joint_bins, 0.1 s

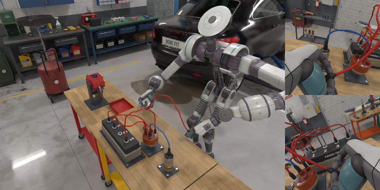R joints 49 31 -32 120 22 -60 88, 730 -26 179, 29 75 -59, 93 -36 1, 0, tips 24 46 131, 27 73 134, 9 56 79. L joints 116 82 -114 120 43 -22 100, 662 319 161, 20 -65 -73, -95 -31 1, 2, tips 23 -43 131, 27 -74 134, 9 -56 78. Torso joints 468. Base. Camera 1385 904 1009, -47 -71 -52, -82 57 -4

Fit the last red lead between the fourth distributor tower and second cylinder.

125 117 130 123 119 137 133 0 128 128 128 128 128 128 128 128 128 120 129 135 127 109 134 153 0 128 128 128 128 129 127 128 128 128 128 128 128 128
